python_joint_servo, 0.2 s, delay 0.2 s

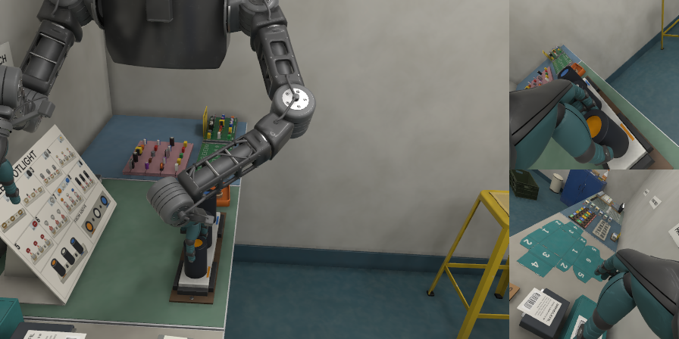R joints 45 12 -24 85 14 -88 22, 679 -162 1163, 0 0 -100, 100 0 0, 96, tips 15 -12 123, 21 106 124, 4 106 125, -13 107 122. L joints 57 22 -84 70 87 -102 -140, 433 130 927, 0 0 -100, 99 -17 0, 56, tips 20 -10 124, 25 -82 126, 3 -80 126, -10 -43 56. Torso joints 530. Base. Camera 1300 267 1626, -88 0 -48, -3 100 5
right.servo_j([0.788, 0.209, -0.422, 1.479, 0.248, -1.527, 0.390])
right.gripper.move(0.096)
right.move_thumb(0.015, -0.012, 0.123)
right.move_index(0.021, 0.106, 0.124)
right.move_middle(0.004, 0.106, 0.125)
right.move_ring(-0.013, 0.107, 0.122)
left.servo_j([0.992, 0.380, -1.473, 1.228, 1.518, -1.781, -2.439])
left.gripper.move(0.056)
left.move_thumb(0.020, -0.010, 0.124)
left.move_index(0.025, -0.082, 0.126)
left.move_middle(0.003, -0.080, 0.126)
left.move_ring(-0.010, -0.043, 0.056)
torso.move(0.530)
base.move(0.000, 0.000, 0.000)

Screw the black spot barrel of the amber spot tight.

left.servo_j([1.003, 0.392, -1.465, 1.259, 1.527, -1.799, -2.425])
left.gripper.move(0.075)
left.move_thumb(0.016, -0.001, 0.125)
left.move_index(0.024, -0.092, 0.126)
left.move_middle(0.005, -0.092, 0.126)
left.move_ring(-0.010, -0.041, 0.065)
